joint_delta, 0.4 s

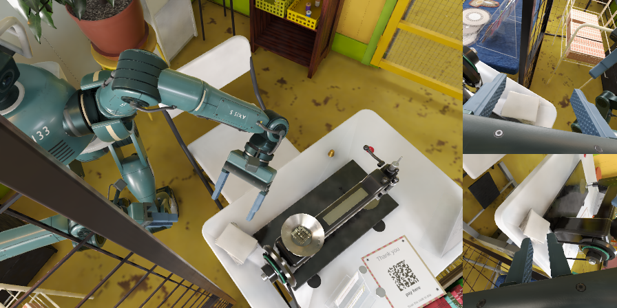R joints 97 -8 -96 89 -95 34 -75, 344 293 935, 3 77 -64, 2 64 77, 20. L joints 150 20 118 103 65 88 -143, 368 458 1000, 55 -60 -58, -73 -68 0, 87. Torso joints 291. Camera 613 447 1768, -44 5 -90, 24 97 -7

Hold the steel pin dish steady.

R500500500499500500500500 L491508501462499510527523
